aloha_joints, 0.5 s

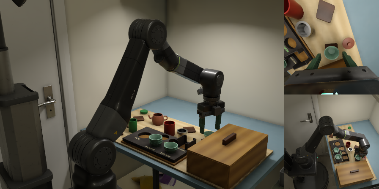R joints -5 43 74 0 63 -73, 620 -11 73, 0 0 -100, 98 -20 0, 71. Torso joints 397. Base. Camera -339 -805 641, 57 76 -32, 79 -61 -3
[-0.095, 0.752, 1.290, 0.003, 1.100, -1.278, 0.65, 0.397, 0.000, 0.000, 0.000]

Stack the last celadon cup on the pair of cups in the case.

[-0.097, 0.778, 1.301, 0.003, 1.065, -1.276, 0.46, 0.397, 0.000, 0.000, 0.000]
